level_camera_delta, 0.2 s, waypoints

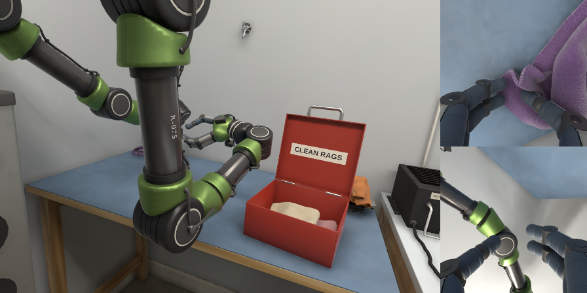R -87 177 826, -93 24 26, -4 65 -76, 32, tips 0 -25 145, 12 24 147, -12 24 146. L -196 378 1209, 0 100 0, -47 0 88, 18, tips 0 18 145, 12 -17 146, -12 -18 146. Base. Camera 397, 2 25 97, 100 -7 0

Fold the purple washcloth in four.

R500500500500500500501t500500500i500500500m500500500 L499503499500500500492t500496500i500505500m500505500 B500500500
